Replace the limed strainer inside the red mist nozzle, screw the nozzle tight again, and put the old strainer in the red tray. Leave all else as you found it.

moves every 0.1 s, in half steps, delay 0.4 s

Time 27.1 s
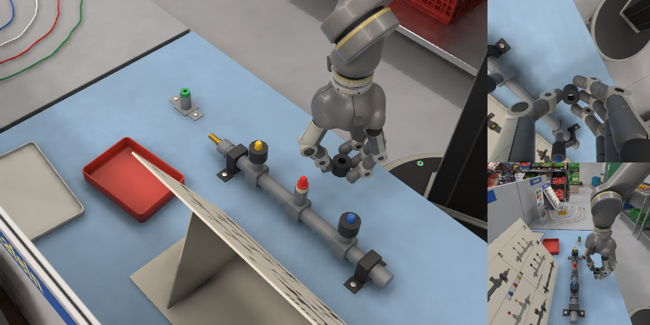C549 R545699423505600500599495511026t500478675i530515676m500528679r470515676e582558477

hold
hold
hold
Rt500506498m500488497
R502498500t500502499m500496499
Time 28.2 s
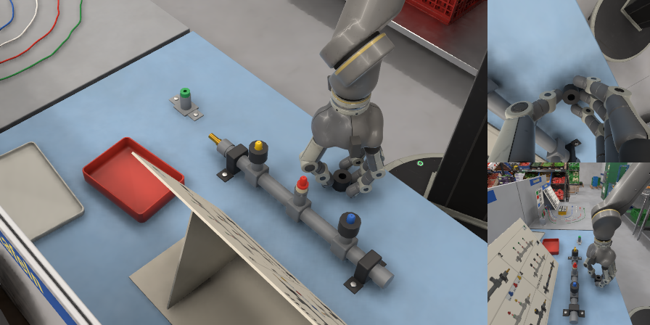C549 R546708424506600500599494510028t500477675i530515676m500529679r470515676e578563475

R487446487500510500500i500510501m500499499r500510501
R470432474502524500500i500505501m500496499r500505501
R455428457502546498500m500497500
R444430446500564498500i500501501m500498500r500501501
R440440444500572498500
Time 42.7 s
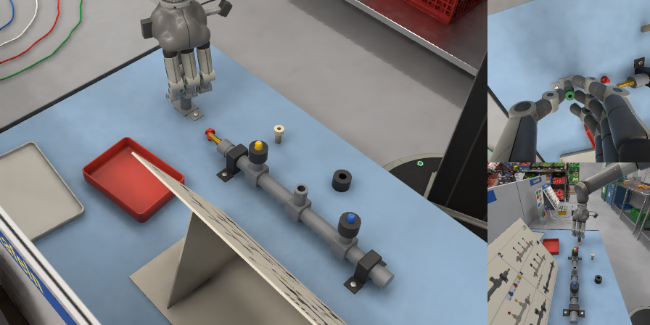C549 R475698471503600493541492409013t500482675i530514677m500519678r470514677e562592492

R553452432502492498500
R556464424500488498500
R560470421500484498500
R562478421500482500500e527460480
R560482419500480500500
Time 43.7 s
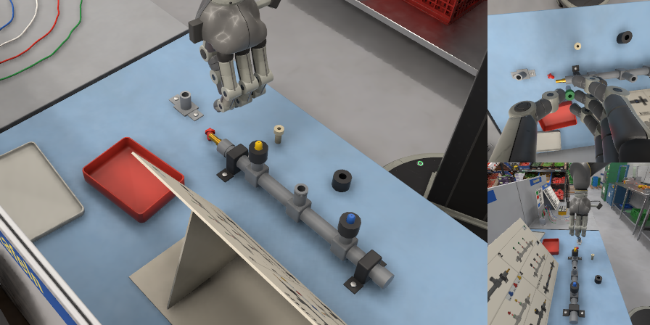C549 R499676440504600494559493420013t500482675i530514677m500519678r470514677e576565483

R560506419500484498500
R558514423500488498500
R551522434498490500500
R535526455498494500500
R516524479500496500500
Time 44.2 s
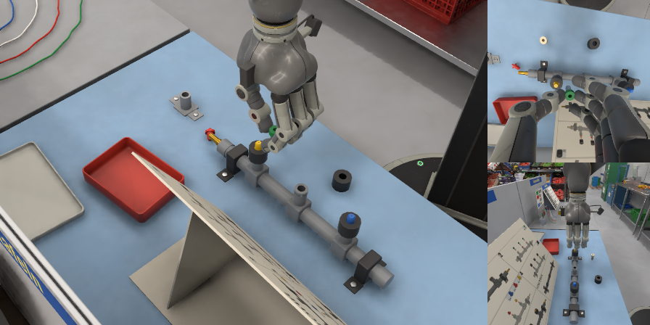C549 R516675417506600495574493433013t500482675i530514677m500519678r470514677e582559474

R506514494
hold
hold
R500500500
hold
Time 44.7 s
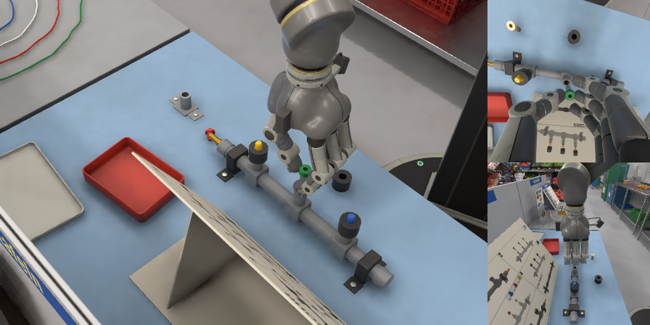C549 R526681404506600496578492438013t500482675i530514677m500519678r470514677e584561466

R500502502
R500504506
R499506508
R499506508
R500508504
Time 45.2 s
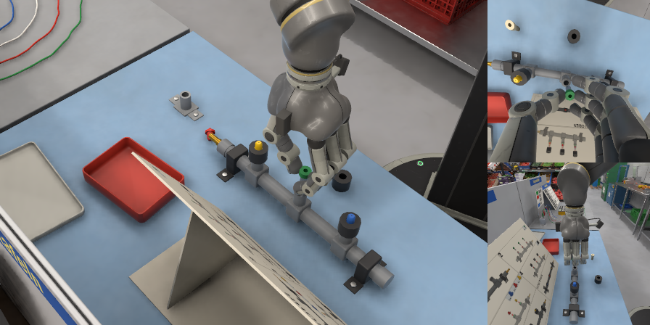C549 R526681404506600495578492439013t500482675i530514677m500519678r470514677e583561466

R500510500
R500510500m500494498
R500510500
R500510500
R500510500
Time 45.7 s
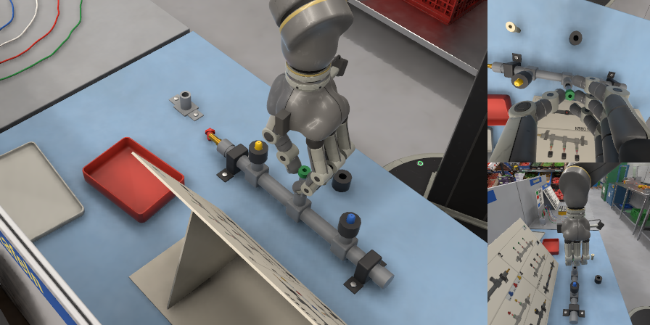C549 R526683406506600495578492439013t500482675i530514677m500519678r470514677e583561467

R500510500
R500508500
R500508500
R500510500
R500510500
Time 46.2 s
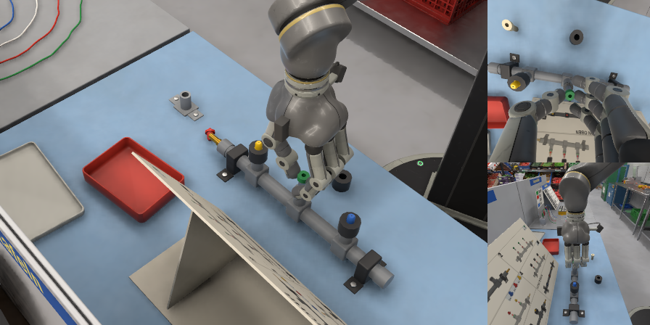C549 R526686406506600495579492439013t500482675i530514677m500519678r470514677e582563466

R500510500
R500510500
R500510500
R500510500
R500508500
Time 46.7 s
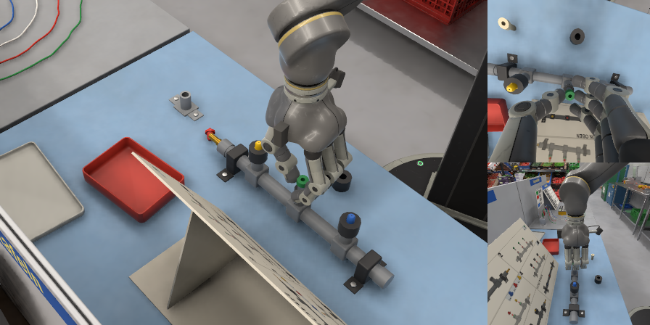C549 R526688406506600495578492439013t500482675i530514677m500519678r470514677e581564466

R500508500
R500506500
hold
hold
Rt500502499m500495498
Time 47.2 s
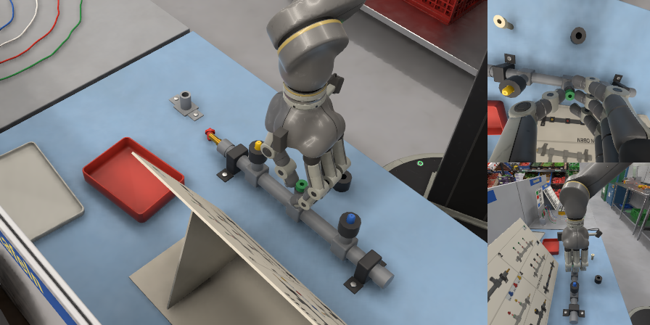C549 R526691406506600495578492438013t500482675i530514677m500519678r470514677e580565465

R500500500t500501500m500499500
Rt500499500i500501500m500501500r500501500
R500496500t500498500i500503500m500502500r500503500
R500484500t500496500i500504500m500503500r500504500
R500468500t500495500i500506500m500504500r500506500
R500448500t500486500i500514501m500512500r500515501
R500436500t500484500i500517501m500514500r500517501
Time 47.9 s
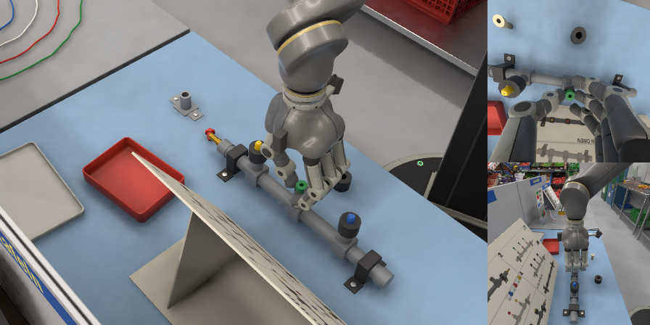C549 R526691406506600495578492439015t500482675i530514677m500520678r470514677e580566465

R500440500i500515501m500510500r500515501
R502454502m500505500
R500476500t500496500
hold
hold
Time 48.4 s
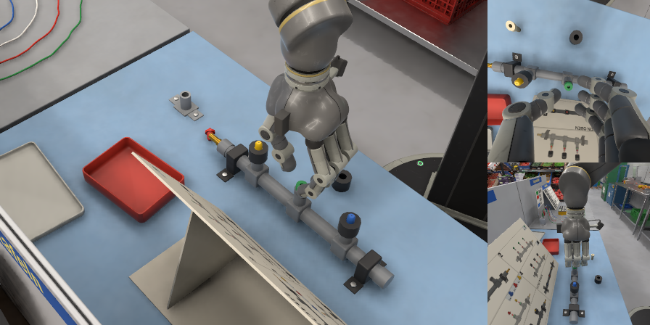C549 R526681406506600495579492439036t500471675i530527677m500530678r470527678e584560467

hold
Rt500499501i500501500m500501500r500501500
Rt500491503i500514503m500508502r500514503
Rt500475506i500536504m500526504r500536504
Rt500456503i500567492m500541503r500567492
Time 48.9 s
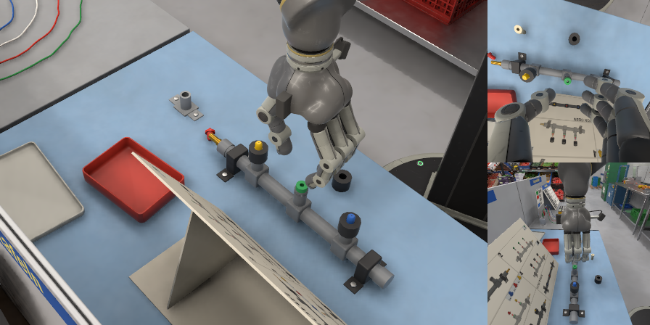C549 R526674406506600495578492439049t500463675i530535678m500535678r470535678e586558468

Rt500453498i500567483m500542499r500567483
Rt500468496i500548481m500533496r500548481
Rt500483496i500523487m500518496r500523487
Rt500490496i500514490r500514489
Rt500494498i500509492r500509492
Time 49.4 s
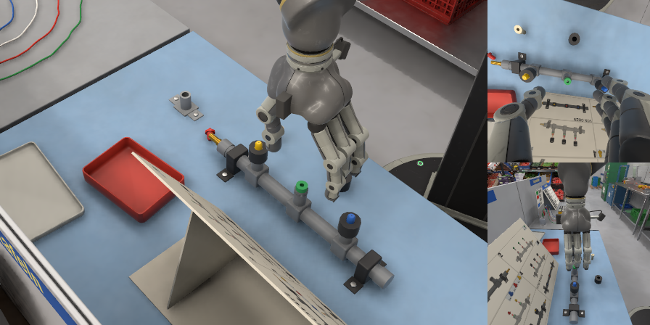C549 R526674406506600495578492439108t500434682i530583679m500566683r470583680e585558467

R500500502500502500500t500501498m500496499r500507494
R496500506498514502500t500511499i500503497m500488499
R491500513498528504500
R482504525496542504500t500510499m500490499
R474508534496552506500t500508500m500489500
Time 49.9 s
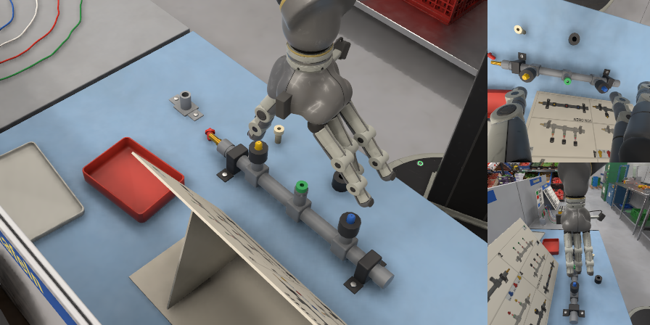C549 R526674406506600495578492438152t500408676i530622659m500590679r470622658e585558467

R469512542497556508500t500508500m500488500
R467514543497558508500t500507500m500487500
R467518543499558508500t500507500m500488500
R467518541501558510500t500507500m500488500
R467518541503558510500t500507499m500488500
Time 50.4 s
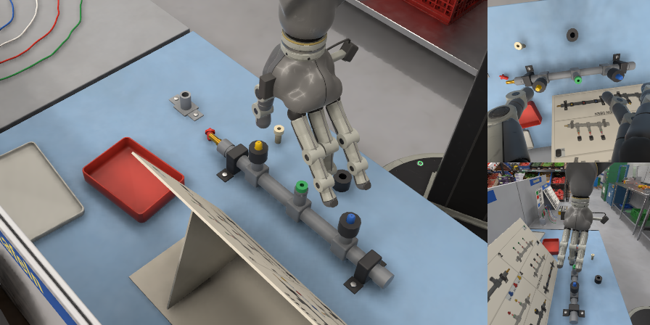C549 R521676412499600492551493414126t500423676i530625657m500572678r470625656e587555469

R469518540503558510500t500508499m500488500
R467520541503558510500t500509500m500488500
R467520541505558508500t500509500m500488500
R467520539505558508500t500510500m500488500
R465522539507558508500t500510500m500488500
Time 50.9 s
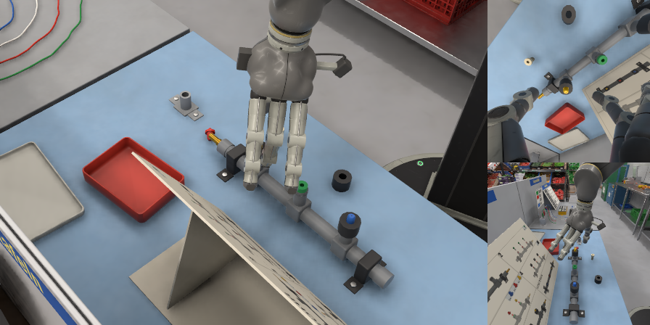C549 R511681424487599496496495400098t500433676i530625657m500554678r470625656e589554467

R465522539507558508500t500510500m500488500
R467524537508558505500t500511500m500488500
R467524537508558505500t500512500m500489500
R465526537508558505500t500512500m500495500
R465528537508556503500t500512500m500496500
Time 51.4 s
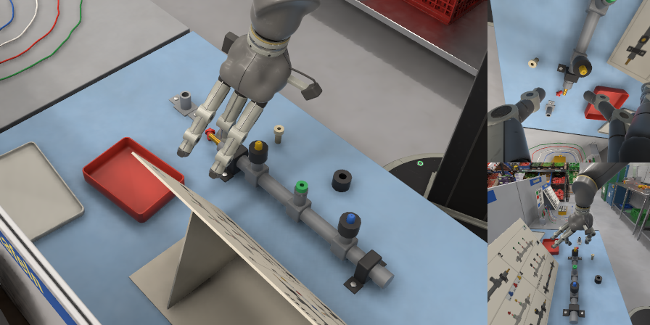C549 R501687436482598509442497418068t500445676i530625657m500537678r470625657e589559458

R466530535508556501500t500512500
R470530530510558501500t500512500
R476530526510556501500t500505500
R485524515506544500500t500502499i500498502m500494498r500497502
R492516507504530500500t500503500i500500501m500499500r500500501
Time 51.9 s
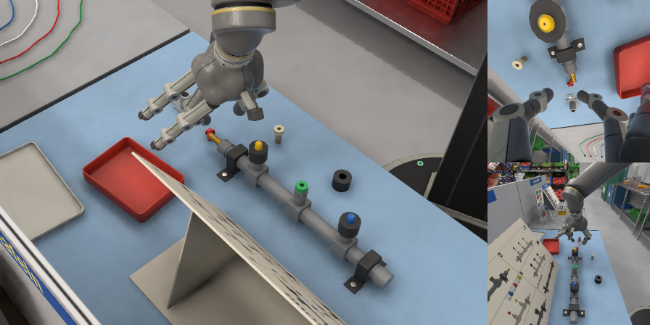C549 R492694446489596526407499463041t500461676i530625657m500525678r470625657e583574449

R496508502502514500500t500502500m500498500
Rt500505499i500496503m500496499r500498502
Rt500503500i500499500m500502500r500501499
Rt500502500m500499500r500501500
R500502500t500502500i500506495m500504501
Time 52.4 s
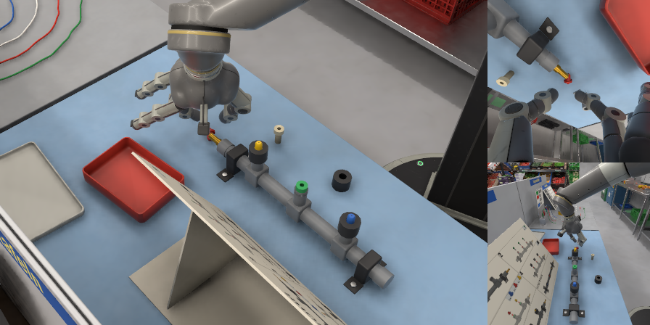C549 R487700451502594534400500504029t500469676i530625657m500522677r470623658e574594447

R500510500500502496500t500501500i500506495m500499500
R500520502499504492500t500501500m500502500
R498528502i500503497
R500530500m500502501
R502524500
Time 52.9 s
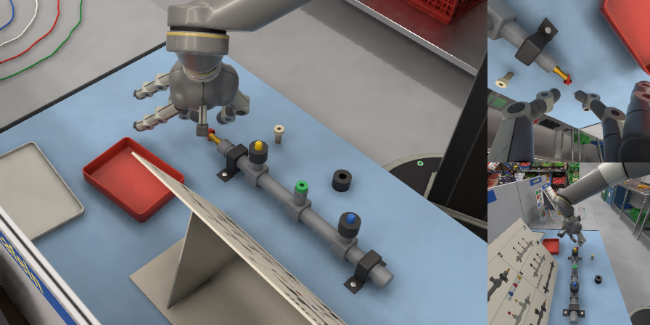C549 R487701451502594534400501504026t500473675i530620661m500522678r470625657e574595447

R500520500i500503497
R500516500
R500510500
R500506500
Rm500501500
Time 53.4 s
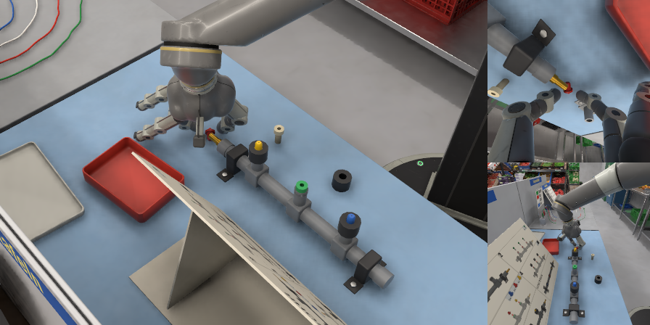C549 R487708451506594534400504506027t500473675i530622660m500524678r470625657e571603448

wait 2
Rm500502501
Rm500502501
Rt500503500i500502498m500498501
R504504498t500504500m500497501
R506502498
Rt500504500i500503497m500496500
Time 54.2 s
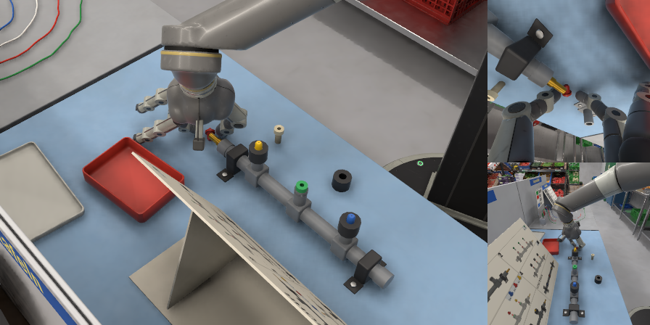C549 R487709452505594534400503506026t500473675i530622659m500523677r470625657e571604449

Rt500504500m500495500
R502504500m500495500
Rt500504500m500496500
Rt500500501m500499500
Rt500502499i500501499m500496498r500496503
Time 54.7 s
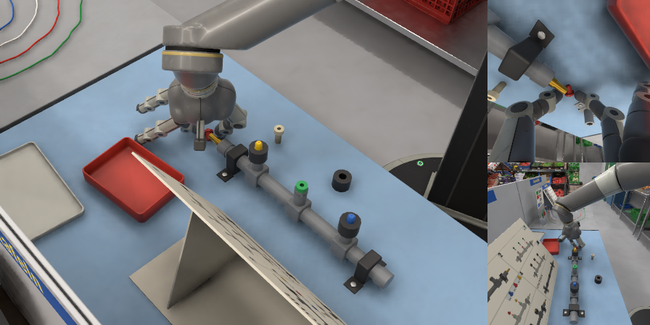C549 R487709451505594534400503506019t500478675i530621660m500520678r470625657e571603448

Rt500501499i500499501r500494505
Rt500503499i500498502m500495499r500493506
Ri500498501r500492506
R502500500i500498501r500493505
R502498500i500499501m500496499
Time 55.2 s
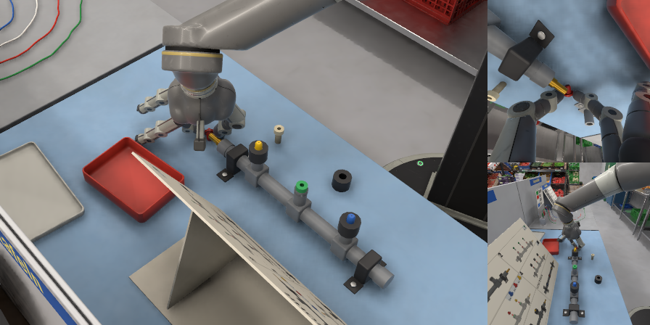C549 R487709451505594534400503506015t500479676i530620661m500517678r470622659e571604448

R502496502i500495504r500496503
R500492502
R498488504i500499501
R498484506i500501499
R499478510496500500500
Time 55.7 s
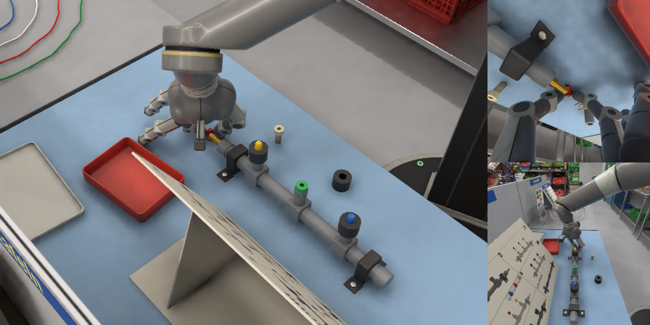C549 R487709451506594534400504506014t500480676i530618663m500517678r470613666e571603448

R497474512488502501500i500501499
R495474516476504504500i500499501
R490476525464504505500
R488480531452506508500
R487484535447508510500i500502499
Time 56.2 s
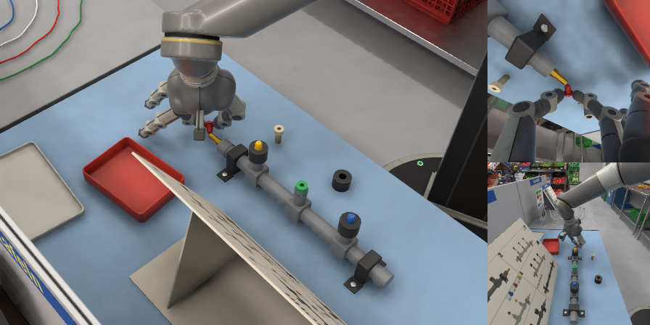C549 R487705453505595531400504506014t500480676i530614665m500517678r470611668e572600449

R487484537443508510500
R487488535441508512500
R487492535443510512500
R486494533445510512500e495500625
R486498531443512514500e495518627
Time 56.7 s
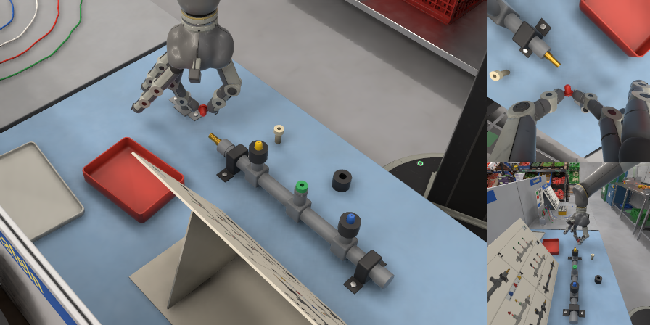C549 R484700460500600492401500510014t500480676i530615666m500517678r470611668e570582468

R488504529441512514500
R488506531441512516500
R488506531443512516500
R490506525449512514500
R489508519457510511500
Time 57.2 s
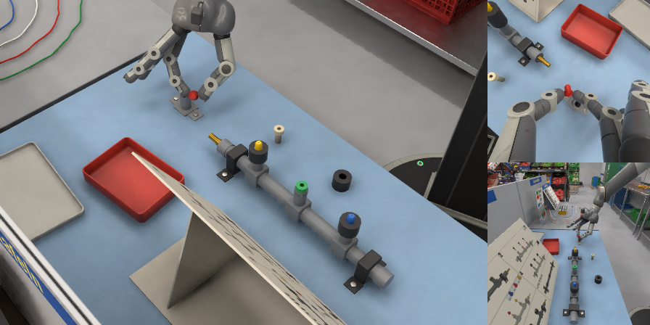C549 R480698467485581444402496520014t500480676i530615665m500517678r470611668e568579503

R493510511471508508500
R496508506482506505500
R500504502490502503500
hold
hold
